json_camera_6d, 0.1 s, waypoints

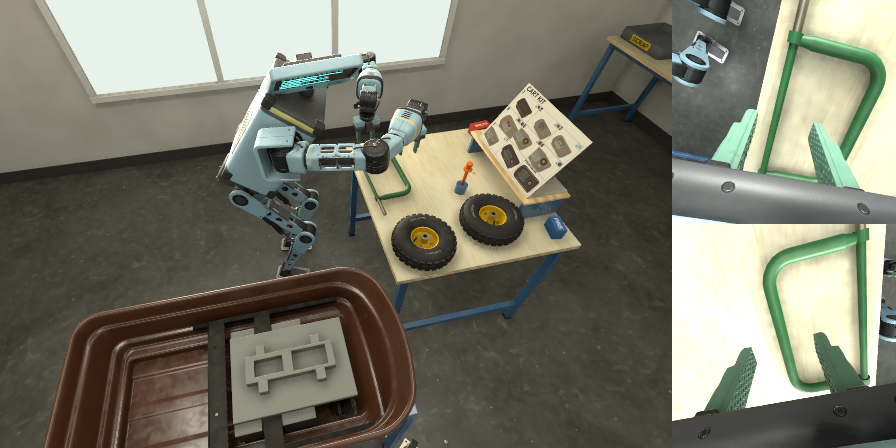R 313 -319 1607, -1 63 78, -97 19 -17, 58. L 133 -383 1681, 0 63 77, 96 -20 17, 52. Base. Camera 1227, 0 -64 -77
{"right": {"position": [0.313, -0.319, 1.607], "rotation": [0.256, 0.754, -0.605, -0.967, 0.190, -0.172], "gripper": 0.058}, "left": {"position": [0.133, -0.383, 1.681], "rotation": [-0.264, -0.747, 0.610, 0.964, -0.203, 0.170], "gripper": 0.052}, "base": [0.000, 0.000, 0.000]}

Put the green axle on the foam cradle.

{"right": {"position": [0.320, -0.300, 1.668], "rotation": [0.264, 0.753, -0.603, -0.964, 0.198, -0.175], "gripper": 0.058}, "left": {"position": [0.136, -0.345, 1.707], "rotation": [-0.269, -0.746, 0.610, 0.963, -0.209, 0.170], "gripper": 0.052}, "base": [0.000, 0.000, 0.000]}
